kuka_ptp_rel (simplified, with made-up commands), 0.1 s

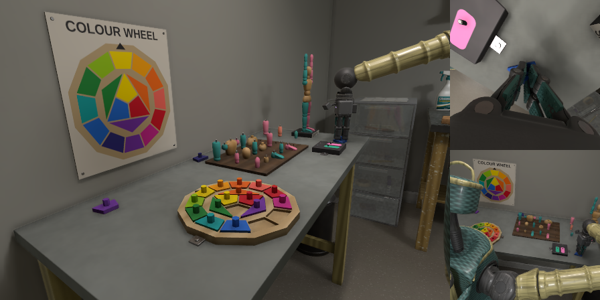R joints 130 62 39 106 -76 -72 -9, 695 -442 34, 0 0 -100, 68 -73 0, 8. Torso joints 511. Base. Camera 62 570 297, 80 -53 -27, -56 -83 -4

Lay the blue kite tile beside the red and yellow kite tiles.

PTP_REL {A1 0.68, A2 -0.02, A3 0.04, A4 0.04, A5 0.39, A6 -0.59, A7 -0.05}
GRIP(0.0)
